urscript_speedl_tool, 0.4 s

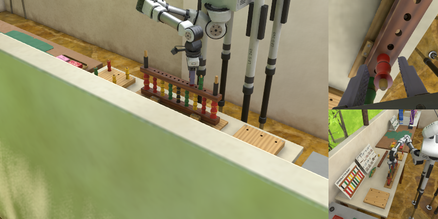R 126 937 1617, 0 100 0, -2 0 100, 44. Base. Camera 1139, 0 57 82, 100 0 0

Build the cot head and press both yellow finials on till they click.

speedl(in_tool([0.001, 0.000, -0.067, 0.00, 0.00, 0.00]), a=5)
rq_move(153)
set_base([0.000, 0.000, 0.000])
